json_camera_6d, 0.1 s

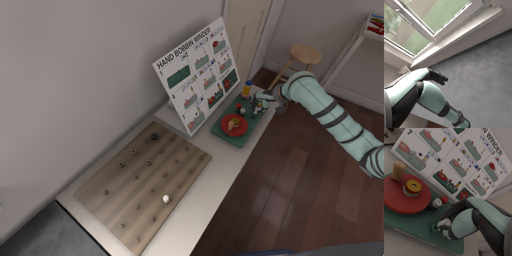R 253 -70 750, -3 61 79, -63 -63 46, 9, tips 13 28 104, 20 50 105, 5 50 105. L -120 418 47, -3 61 79, 100 -5 7, 81, tips 13 10 103, 18 -89 104, 3 -90 105. Base. Camera 612, 3 -61 -79
{"right": {"position": [0.253, -0.070, 0.750], "rotation": [-0.777, 0.485, -0.401, -0.629, -0.629, 0.458], "gripper": 0.009, "thumb": [0.013, 0.028, 0.104], "index": [0.020, 0.050, 0.105], "middle": [0.005, 0.050, 0.105]}, "left": {"position": [-0.120, 0.418, 0.047], "rotation": [-0.079, -0.793, 0.605, 0.997, -0.047, 0.068], "gripper": 0.081, "thumb": [0.013, 0.010, 0.103], "index": [0.018, -0.089, 0.104], "middle": [0.003, -0.090, 0.105]}, "base": [0.000, 0.000, 0.000]}

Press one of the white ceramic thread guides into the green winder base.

{"right": {"position": [0.253, -0.070, 0.750], "rotation": [-0.778, 0.486, -0.398, -0.627, -0.629, 0.459], "gripper": 0.000, "thumb": [0.014, 0.037, 0.101], "index": [0.019, 0.044, 0.103], "middle": [0.005, 0.045, 0.103]}, "left": {"position": [-0.120, 0.418, 0.047], "rotation": [-0.079, -0.792, 0.605, 0.997, -0.048, 0.068], "gripper": 0.081, "thumb": [0.013, 0.010, 0.103], "index": [0.018, -0.089, 0.104], "middle": [0.003, -0.090, 0.105]}, "base": [0.000, 0.000, 0.000]}
